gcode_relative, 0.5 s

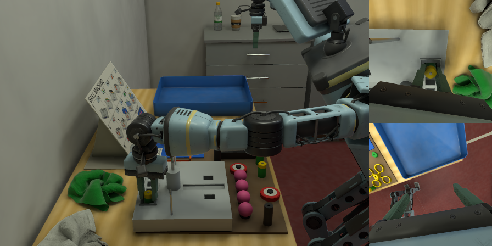R 380 -486 294, 0 0 -100, 0 -100 0, 110. L 674 407 70, 0 0 -100, 100 -8 0, 26. Base. Camera 408 1302 728, 15 -89 -42, -99 -16 -3

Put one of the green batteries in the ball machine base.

T2 G91 G1 X0.0 Y-0.1 Z3.4 A0.0 B0.0 C0.0 S40.7
